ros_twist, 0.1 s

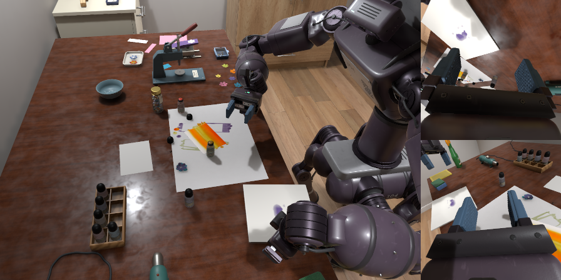R 664 38 155, 57 82 -6, 82 -57 -1, 53. L 651 473 135, -7 -36 -93, 80 54 -27, 94. Camera 896 816 803, -13 -71 -69, -99 16 2

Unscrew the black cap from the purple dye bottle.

right_twist: {linear: {x: 0.000, y: 0.000, z: 0.000}, angular: {x: 0.00, y: 0.00, z: 0.00}}
right_gripper: {position: 0.053}
left_twist: {linear: {x: 0.126, y: -0.098, z: -0.076}, angular: {x: -0.03, y: -0.24, z: -0.61}}
left_gripper: {position: 0.094}
